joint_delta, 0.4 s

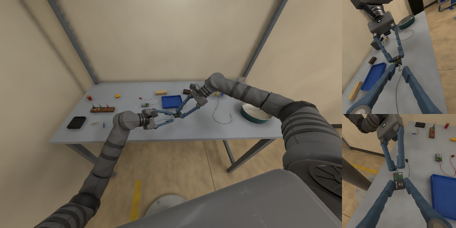R joints 61 58 -67 93 142 -80 122, 522 -202 80, -5 74 -68, 98 17 12, 28. L joints 24 8 -34 106 -146 77 -96, 508 -133 81, 24 -87 -44, -78 10 -62, 22. Camera 96 -22 576, 65 -18 -74, -27 -96 0

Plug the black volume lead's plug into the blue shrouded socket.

R500500500500500500500472 L503524511529511521511500
